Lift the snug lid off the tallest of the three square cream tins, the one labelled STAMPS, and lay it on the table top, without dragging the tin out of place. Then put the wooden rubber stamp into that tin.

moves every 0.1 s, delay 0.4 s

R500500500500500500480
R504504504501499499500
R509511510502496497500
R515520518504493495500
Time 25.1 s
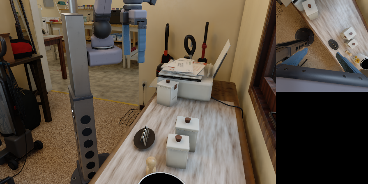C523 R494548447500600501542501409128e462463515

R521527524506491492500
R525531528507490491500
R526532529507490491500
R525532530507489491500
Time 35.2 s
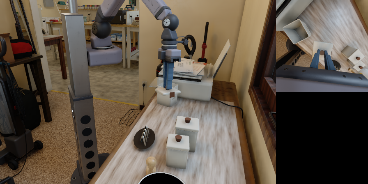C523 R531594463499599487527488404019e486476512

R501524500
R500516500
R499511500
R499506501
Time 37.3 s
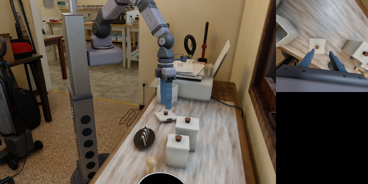C523 R529602452506599484511484402065e485481504

R489486456497515491500
R489487456497514491500
R490487456498514490500
R489486455498515490500
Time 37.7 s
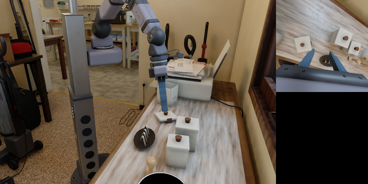C523 R524596432516597480487482403065e478482498

R489486456497515490500
R489487456497515490500
R489489456498515490500
R489493457498514490500
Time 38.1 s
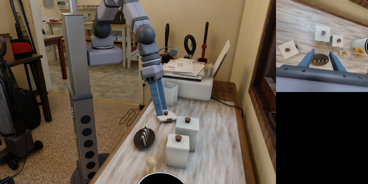C523 R520590410525592472460483410065e473487491

R490500459497514491500
R490509461497515491500
R491517464497515490500
R492523467497513491500
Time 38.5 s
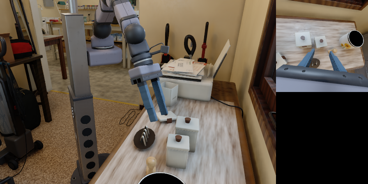C523 R515585391532587463439489422065e469494484

R493522474498511492500
R496516482498508494500
R498509489498505497500
hold
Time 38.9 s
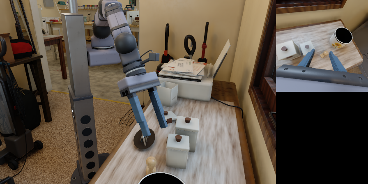C523 R512590377534582454424496436065e467508478

hold
hold
hold
R500511500
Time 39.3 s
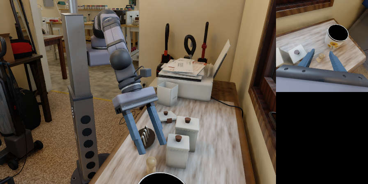C523 R510597370534579449417500444065e466515476

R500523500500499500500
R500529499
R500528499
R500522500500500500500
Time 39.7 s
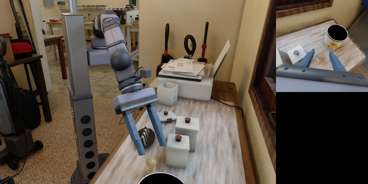C523 R510597369534579449417500444065e466516476

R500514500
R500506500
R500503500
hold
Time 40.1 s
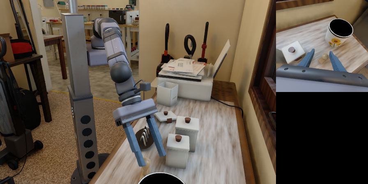C523 R510609370535579449418500443065e466525474

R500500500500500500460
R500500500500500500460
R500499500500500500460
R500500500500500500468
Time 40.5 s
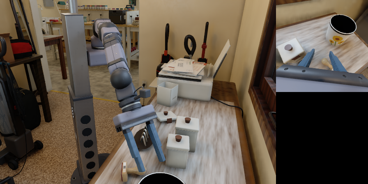C523 R510611370535579449418500443065e466527474

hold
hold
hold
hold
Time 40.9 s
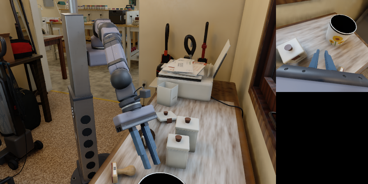C523 R510611370535579449418500443000e466527474

R492500504502504501538
R482500508504508501500
R473499512505511502500
R466500515507514503500
R463500516508516503500
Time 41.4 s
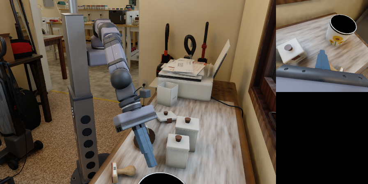C523 R509612370533580450416500445018e466525474

R462500517508516503500
R464500517507516503500
R468500516507514503500
R476500512506511502500
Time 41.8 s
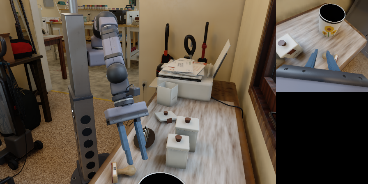C523 R495611376520585452407501463038e464514476

R484500507504507501500
R492501504502503501500
R497500501
hold
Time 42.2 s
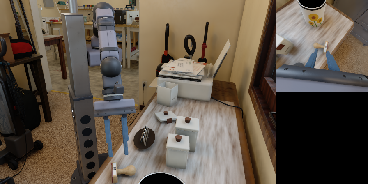C523 R481611382508590457401501483038e462507477

hold
R501508496
R501516492
R501520491
R500518491
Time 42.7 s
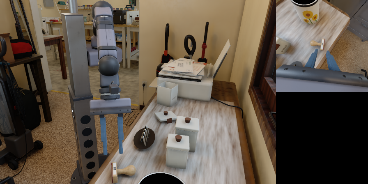C523 R479611383506591458401500486038e461506477

R500514493
R500510495
R500505497
hold
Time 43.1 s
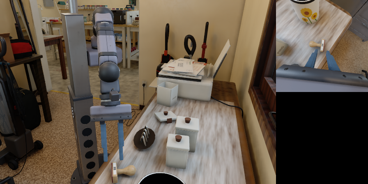C523 R479619380506591459401500486038e461516474

hold
R500500500500499500495
hold
R500500500500500500495
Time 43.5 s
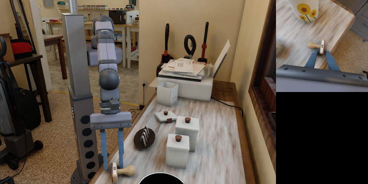C523 R479621378506591459401500486038e461520474

hold
R501500500500500500495
hold
R500500500500500500495
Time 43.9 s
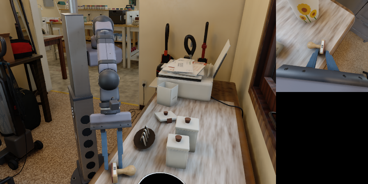C523 R479621378506591459401500485027e461520474

hold
R500500500500500500495
hold
hold
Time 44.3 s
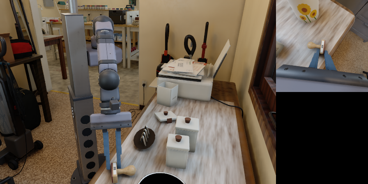C523 R479621378506591459401500485017e461520474

hold
R500488500500500500495
R500475500
R501460501
R504453504500499500500
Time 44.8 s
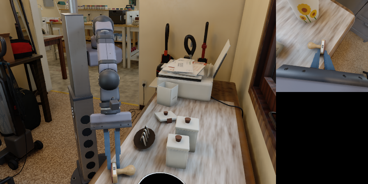C523 R479621378506591459401500485016e461520474

R511451509500495501500
R519456515500492501500
R529464523500488500500
R536475528501484500500
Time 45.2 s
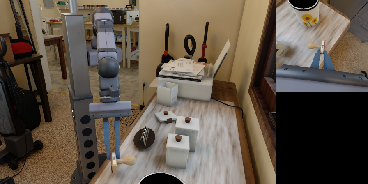C523 R480606379507591458401500485016e461508476

R539485531501483500500
R541491532501482500500
R542493532500482500500
R542494533500482500500
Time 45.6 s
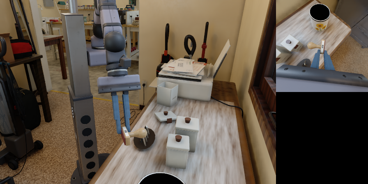C523 R494589390515591460407499464016e464493484

R542494533501482499500
R542494533501482499500
R541494533500481500500
R542493533500481500500
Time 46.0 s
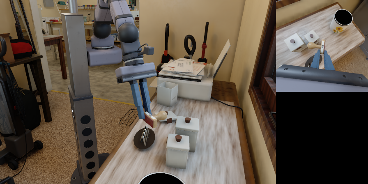C523 R512586405524591465420499440016e469485491

R541493533501482500500
R541495534501482500500
R540498533500482499500
R539503533500482499500
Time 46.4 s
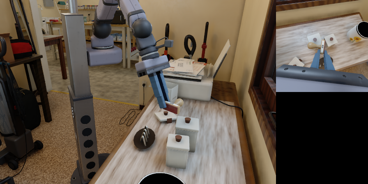C523 R528583418532591473437499422016e474481496

R535517529500484500500
R529532523500487500500
R519543514500492499500
R509548506500496499500
